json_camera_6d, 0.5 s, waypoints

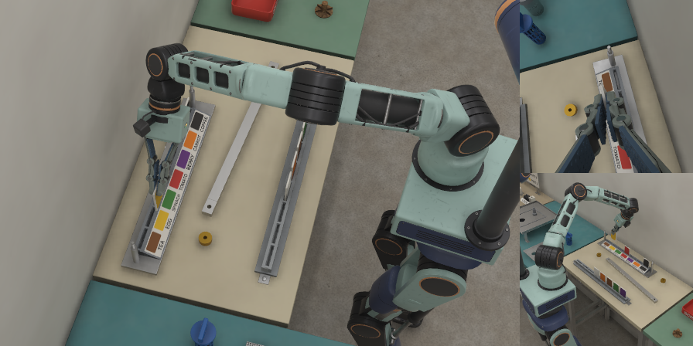R -216 25 1826, -13 87 48, -97 -21 11, 3. Base. Camera 2585, 3 -52 -85
{"arm": {"position": [-0.216, 0.025, 1.826], "rotation": [-0.196, 0.452, -0.870, -0.972, -0.209, 0.110], "gripper": 0.003}, "base": [0.000, 0.000, 0.000]}

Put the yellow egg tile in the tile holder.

{"arm": {"position": [-0.238, 0.027, 1.826], "rotation": [-0.201, 0.446, -0.872, -0.968, -0.228, 0.106], "gripper": 0.000}, "base": [0.000, 0.000, 0.000]}
